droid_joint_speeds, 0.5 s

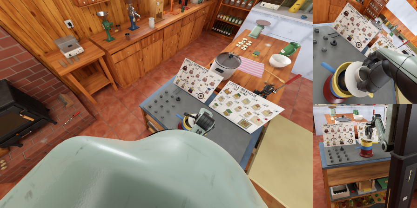R joints 14 -4 132 3 -91 -4, 499 -78 232, 1 -1 -100, 99 -16 1, 51, tips 20 20 149, 31 90 150, 8 91 150, -14 51 67. Torso joints 786. Base. Camera 89 35 941, 45 26 -85, 50 -87 0

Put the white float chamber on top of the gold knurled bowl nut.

[-0.11, -0.05, 0.05, -0.02, 0.01, 0.05, 0.68, 0.000, 0.000, 0.000, 0.000, 0.000, 0.000, 0.000, 0.000, 0.000, 0.000, 0.000, 0.000, 0.000, 0.000, 0.000, 0.000]
